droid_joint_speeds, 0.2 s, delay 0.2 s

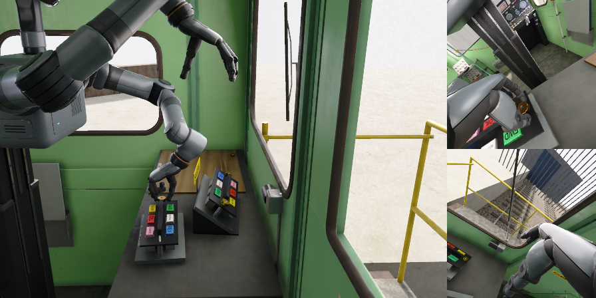R joints 80 65 -35 95 -108 99 -139, 562 -151 518, 0 0 -100, 100 0 0, 96, tips 17 -13 122, 29 106 123, 6 107 125, -18 107 121. L joints 60 41 -76 104 106 -86 -99, 387 50 85, -1 0 -100, 98 19 -1, 15, tips 17 -24 123, 25 -66 125, 6 -45 64, -14 -43 56. Torso joints 777. Base. Camera 655 -1095 639, -5 95 -31, 100 6 1

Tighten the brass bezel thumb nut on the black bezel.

[0.01, -0.01, 0.00, -0.02, 0.00, 0.00, -0.01, 0.00, 0.000, 0.000, 0.000, 0.000, 0.000, 0.000, 0.000, 0.000, 0.000, 0.000, 0.000, 0.000, -0.30, 0.67, -0.09, 0.73, -0.76, 1.38, 1.99, 0.83, 0.000, 0.000, 0.000, 0.001, -0.005, 0.000, 0.000, 0.005, 0.017, 0.000, 0.006, 0.017, -0.004, 0.000, 0.000, 0.00]
